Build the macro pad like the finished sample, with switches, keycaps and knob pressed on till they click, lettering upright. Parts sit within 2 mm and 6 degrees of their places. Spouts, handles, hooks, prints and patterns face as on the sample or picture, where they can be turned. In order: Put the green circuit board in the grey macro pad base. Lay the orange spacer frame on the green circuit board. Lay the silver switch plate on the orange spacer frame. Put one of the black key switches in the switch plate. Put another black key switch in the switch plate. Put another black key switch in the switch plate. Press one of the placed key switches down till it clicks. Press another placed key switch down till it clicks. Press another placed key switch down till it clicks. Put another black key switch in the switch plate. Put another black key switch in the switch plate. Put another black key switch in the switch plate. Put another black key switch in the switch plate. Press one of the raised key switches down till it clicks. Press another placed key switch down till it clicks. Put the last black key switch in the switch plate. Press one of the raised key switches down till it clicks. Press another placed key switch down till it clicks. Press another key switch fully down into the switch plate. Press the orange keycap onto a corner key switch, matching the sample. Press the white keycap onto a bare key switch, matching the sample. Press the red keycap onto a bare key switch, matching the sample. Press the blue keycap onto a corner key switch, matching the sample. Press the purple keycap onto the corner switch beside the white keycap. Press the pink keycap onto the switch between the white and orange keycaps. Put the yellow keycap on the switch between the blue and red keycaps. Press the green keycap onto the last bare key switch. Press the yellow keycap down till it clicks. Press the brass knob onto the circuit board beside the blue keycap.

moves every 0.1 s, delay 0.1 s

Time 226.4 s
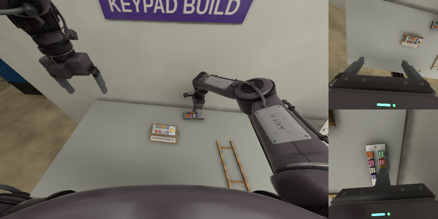C552 R557663376500600500499500600000e572560309 L434570324500600500600500501110e402496255 E500551

R500492498
R500485497
R500477494500504500500
R500472488500508500532
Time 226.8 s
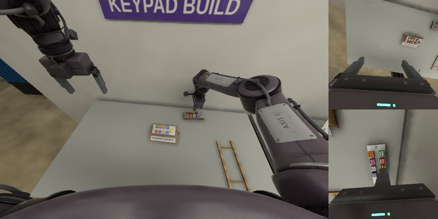C552 R557659376500600500500500600000e573558309 L434570324500600500600500501110e402496255 E500551

R498474477500513500500
R497480466500516500500
R496488461500517500500
R495494459500518501500
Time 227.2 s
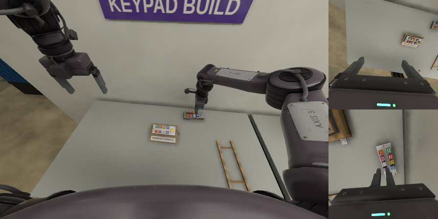C552 R556649365500600501521499598021e586549305 L434570324500600500600500501110e402496255 E500551

R494498459500518501500
R494500458499518500500
R494500458499518500500
R494500459500518500500
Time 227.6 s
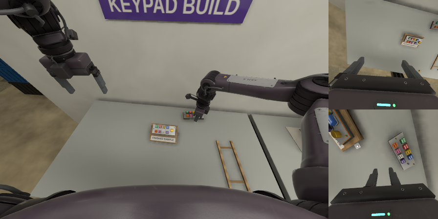C552 R553648347500600500547500588032e599549299 L433570324500600500600500501110e402496255 E500551

R494500458500518500500
R494500458499517500500
R495500458499517500500
R494499459500518500500
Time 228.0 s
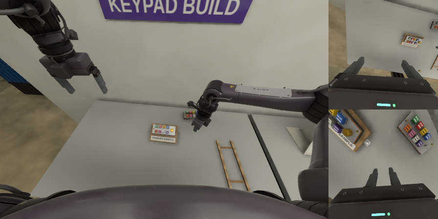C552 R551649329500600500569500572032e608551293 L434570325500600500600500501110e402496255 E500551

R494500458500518500500
R494500458499518500500
R495500459500518501500e507503492
R495500459500518500500e505502495
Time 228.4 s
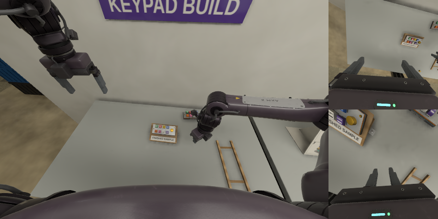C552 R548648311500600500586500551032e613554288 L434570325500600500600500501110e402496255 E500551

R494499459500518500500e501500498
R494500459500518500500e500497501
R494500462499518500500e498499503
R495500465499518500500e499503503
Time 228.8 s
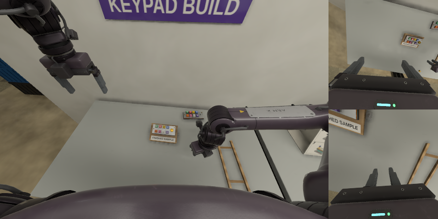C552 R546649293500600501597500525032e614553287 L434570325500600500600500501110e402496256 E500551

R496500471500518500500e498504503
R497499477500517500500
R498500482500514500500
R499500487500510500500
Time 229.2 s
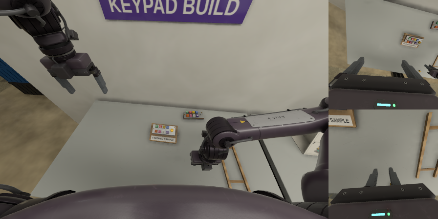C552 R545649282500600500600500499032e613555288 L434570325500600500600500501110e402496256 E500551

R499500493
hold
hold
R500499499
B499500500
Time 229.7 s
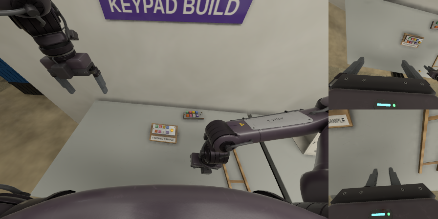C552 R544649279500600500600500493032e613556289 L434570325500600500600500501110e402496256 E500551

B491498500
B477493499
B463489499
B453486499
